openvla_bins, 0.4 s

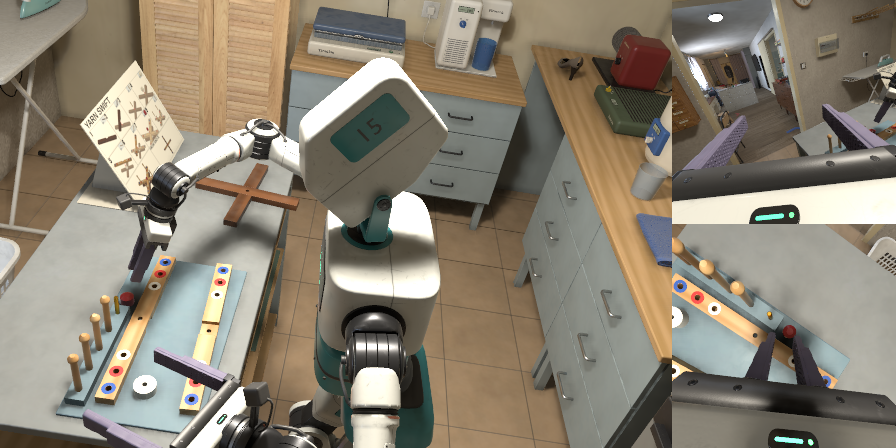R -462 108 1455, -43 78 46, -36 -61 71, 30. L -285 226 873, -90 -31 32, 43 -43 80, 128. Base. Camera 1151, 13 -78 -61

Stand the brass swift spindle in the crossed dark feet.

111 155 110 129 125 126 60 128 128 128 128 128 128 255 128 128 128
